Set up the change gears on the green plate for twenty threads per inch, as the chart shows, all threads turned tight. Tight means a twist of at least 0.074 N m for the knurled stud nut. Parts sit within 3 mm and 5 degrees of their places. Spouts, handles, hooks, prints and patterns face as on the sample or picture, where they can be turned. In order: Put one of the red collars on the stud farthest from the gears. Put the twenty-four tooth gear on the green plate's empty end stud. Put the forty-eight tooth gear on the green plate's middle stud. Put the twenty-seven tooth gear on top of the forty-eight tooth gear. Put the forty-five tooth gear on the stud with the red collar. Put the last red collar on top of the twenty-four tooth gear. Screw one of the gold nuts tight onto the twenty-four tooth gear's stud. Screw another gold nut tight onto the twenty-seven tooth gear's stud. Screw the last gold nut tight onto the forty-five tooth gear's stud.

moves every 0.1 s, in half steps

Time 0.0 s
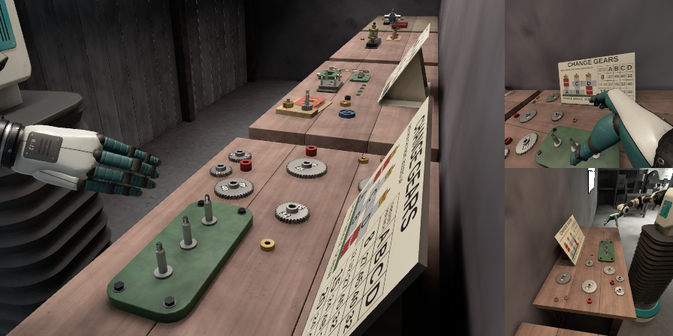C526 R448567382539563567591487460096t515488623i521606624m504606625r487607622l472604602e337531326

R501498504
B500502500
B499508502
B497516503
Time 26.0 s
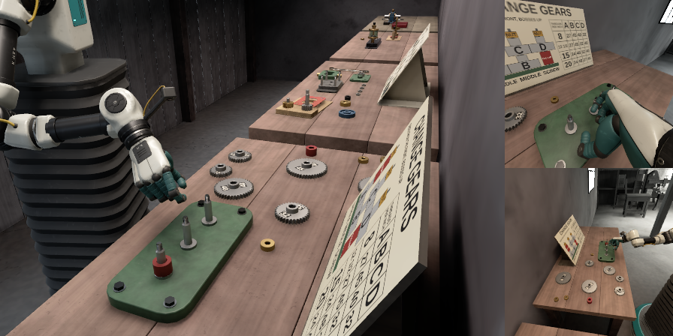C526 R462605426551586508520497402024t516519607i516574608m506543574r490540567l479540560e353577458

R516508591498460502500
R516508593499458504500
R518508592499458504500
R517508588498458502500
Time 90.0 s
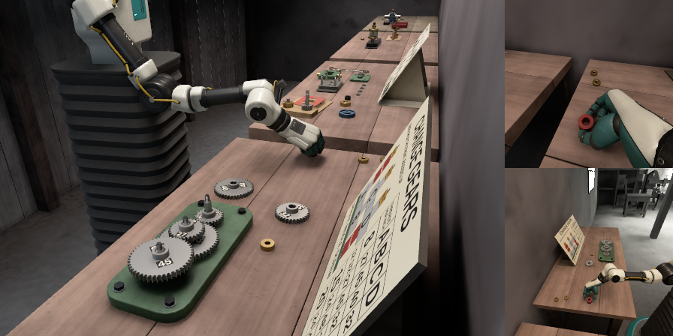C526 R538622520525583550589500455017t515525625i515570626m506543574r490540566l479539560e428581534

Rt500504499i501495499r500500499
Rt501511497i502489497m500500498r500500498l500500498
Rt501518494i503482494m500500497r500500497l501500497
Rt501519494i502481494m500500497r500500497
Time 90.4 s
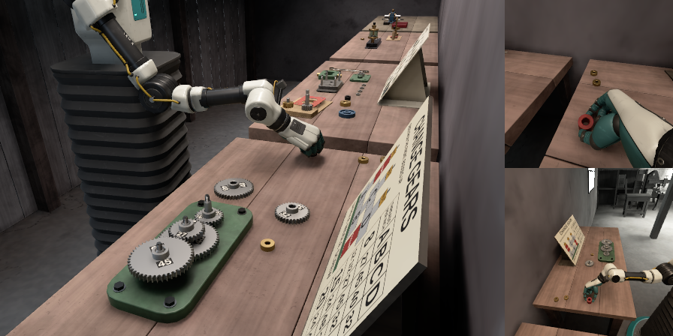C526 R538622520525583550589500455014t515526624i516567625m506544572r490540564l479539558e428581534

R498494502t501520494i502481494m500500497r500500497l501501497
R498484500m500500497r500500497
R492472493500504500500m500500497r500500497l501500498
R478464472500514500500m500500497r500500497l500500498
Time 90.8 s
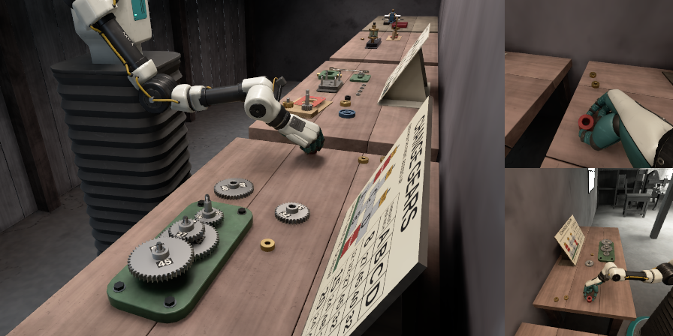C526 R537619519526583550588500453014t515526624i515567625m507544569r490540561l479540555e427581534

R461464451500524500500
R446466430500532500500m500500497r500501497l500500498
R437470420500536500500
R432474413500540500500m500500497l500501498
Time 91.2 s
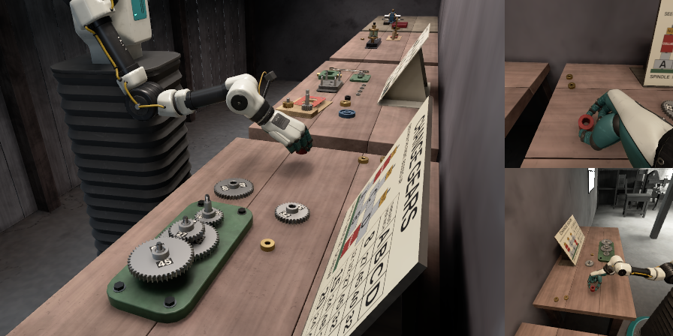C526 R527614504536583543576500435014t515526624i515567625m507544566r490541558l479540553e418585531

R434476414500540500500
R434476414500540500500t502520494m500501498r499501499
R434476414500542500500
R434476416500542500500m500501499l500501499
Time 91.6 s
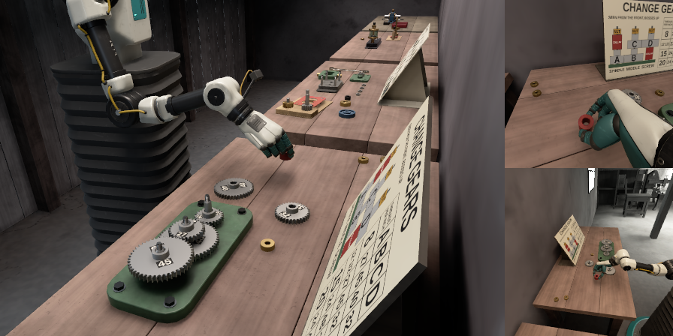C526 R516610489546583533558500419014t515526624i515567625m507545563r490541557l478541552e407589524

R434476416500540500500r500501499
R434476414498540500500
R434476416498540502500
R437476418500540500500
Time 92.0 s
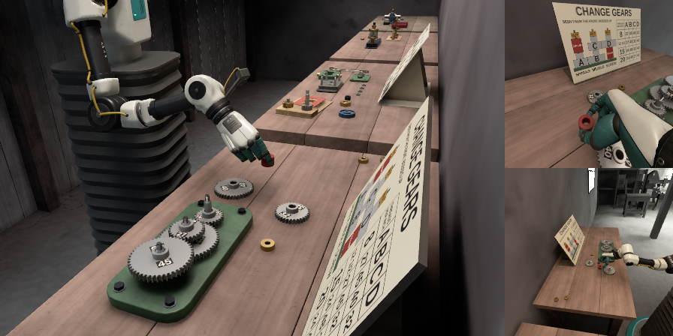C526 R504606471553583519534500406015t515526624i515567625m507545563r490542556l478542551e397588514

R436476416500540500500
R436476414500542500500
R438476415500542500500
R438476415500542500500
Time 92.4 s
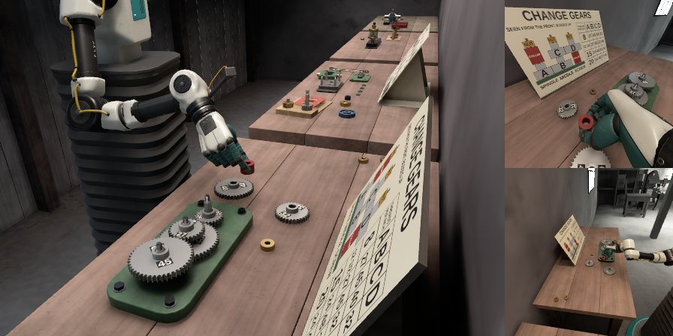C526 R490602451556583502504501400015t515526624i515567625m507545563r490542556l478542551e389585502

R439476417500540502500
R439476417500540502500
R439478417498540502500
R444482424498538500500
